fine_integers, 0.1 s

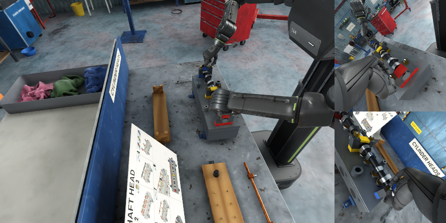R 444 -178 178, -2 -2 -100, 93 37 -3, 2, tips 14 29 89, 16 51 92, 5 37 53, -8 35 48, -18 34 43. L 501 179 178, 0 1 -100, 19 98 1, 3, tips 15 -28 89, 15 -50 91, 6 -37 53, -8 -35 48, -18 -34 44. Base. Camera 710 674 773, 0 -68 -73, -99 9 -9
44425,-17809,17794,-17624,-25905,398,221,1432,2936,8929,1582,5095,9177,512,3739,5273,-804,3487,4785,-1779,3377,4338,50107,17916,17803,3052,31253,205,273,1509,-2834,8923,1522,-5011,9091,575,-3722,5310,-795,-3475,4801,-1796,-3408,4363,0,0,0

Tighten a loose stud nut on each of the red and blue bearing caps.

44549,-17743,18017,-20624,-23743,-100,0,1609,3749,8516,1788,3733,8375,513,3744,5260,-886,3552,4719,-1743,3360,4344,50004,17762,17934,6523,30700,1,0,1609,-4034,8423,1822,-3511,8391,576,-3733,5309,-896,-3561,4714,-1785,-3485,4310,14,11,0
